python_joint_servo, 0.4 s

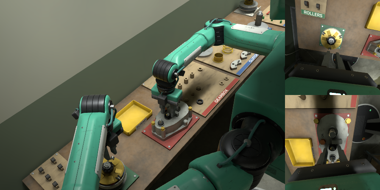R joints 79 14 -85 109 -99 95 -5, 452 43 90, -1 0 -100, -99 -16 1, 34. L joints 94 76 -87 127 -85 95 51, 439 359 175, 0 0 -100, -1 -100 0, 19. Torso joints 610. Base. Camera -32 628 880, 54 -51 -67, -75 -66 -10
right.servo_j([1.383, 0.244, -1.488, 1.903, -1.729, 1.665, -0.091])
right.gripper.move(0.034)
left.servo_j([1.643, 1.323, -1.514, 2.212, -1.486, 1.656, 0.887])
left.gripper.move(0.019)
torso.move(0.610)
base.move(0.000, 0.000, 0.000)

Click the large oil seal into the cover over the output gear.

right.servo_j([1.435, 0.374, -1.431, 2.026, -1.642, 1.709, -0.264])
right.gripper.move(0.046)
left.servo_j([1.643, 1.321, -1.514, 2.213, -1.486, 1.656, 0.889])
